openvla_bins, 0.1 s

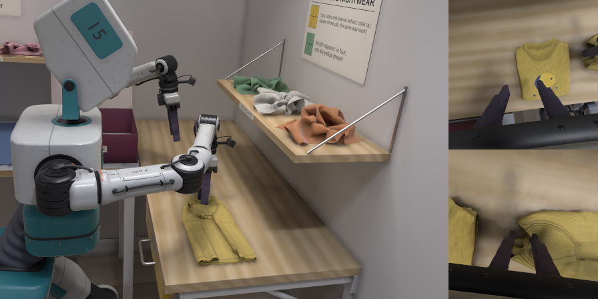R -71 166 1456, -8 95 31, 26 32 -91, 36. L -181 -54 1607, 7 91 40, 26 37 -89, 60. Base. Camera 1504, 9 -93 -36

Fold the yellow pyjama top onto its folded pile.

128 128 129 128 128 128 88 128 128 128 128 128 128 120 128 128 128
